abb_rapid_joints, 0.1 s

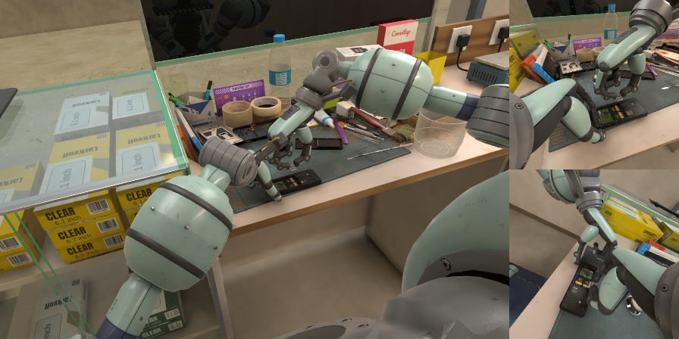R joints 69 13 -60 64 91 -82 -41, 577 14 28, -19 -1 -98, 3 100 -2, 1, tips 17 34 106, 18 57 108, 6 44 67, -10 41 59. L joints 38 33 -42 114 36 -71 64, 556 72 14, 2 -49 -87, -100 -3 -1, 32, tips 15 -14 124, 15 -78 125, 6 -43 74, -10 -41 66. Torso joints 262. Camera 39 259 447, 78 -24 -58, -33 -94 -7
T_ROB_R: MoveAbsJ [68.6,12.6,-59.7,63.6,91.4,-82.0,-41.4], vmax, fine, tool0;
T_ROB_R: g_MoveTo 1.4;
T_ROB_R: Set_thumb [17.5,34.2,106.1];
T_ROB_R: Set_index [18.4,57.1,107.9];
T_ROB_R: Set_middle [6.3,44.2,67.3];
T_ROB_R: Set_ring [-10.3,41.3,59.5];
T_ROB_L: MoveAbsJ [37.6,33.0,-41.8,113.8,35.8,-71.3,64.4], vmax, fine, tool0;
T_ROB_L: g_MoveTo 32.2;
T_ROB_L: Set_thumb [15.0,-13.8,124.4];
T_ROB_L: Set_index [15.2,-78.4,125.3];
T_ROB_L: Set_middle [6.4,-43.5,74.1];
T_ROB_L: Set_ring [-9.7,-40.5,65.9];
Set_torso [262.2];

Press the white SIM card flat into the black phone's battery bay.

T_ROB_R: MoveAbsJ [68.6,12.6,-59.7,63.5,91.4,-82.0,-41.4], vmax, fine, tool0;
T_ROB_R: g_MoveTo 0.2;
T_ROB_R: Set_thumb [17.5,36.2,105.1];
T_ROB_R: Set_index [18.4,55.1,106.8];
T_ROB_R: Set_middle [6.3,44.2,67.5];
T_ROB_R: Set_ring [-10.3,41.2,59.5];
T_ROB_L: MoveAbsJ [37.6,33.0,-41.8,113.7,35.9,-71.4,64.3], vmax, fine, tool0;
T_ROB_L: g_MoveTo 12.8;
T_ROB_L: Set_thumb [16.0,-26.8,123.4];
T_ROB_L: Set_index [16.2,-67.4,124.3];
T_ROB_L: Set_middle [6.4,-43.5,71.3];
T_ROB_L: Set_ring [-9.7,-40.5,63.0];
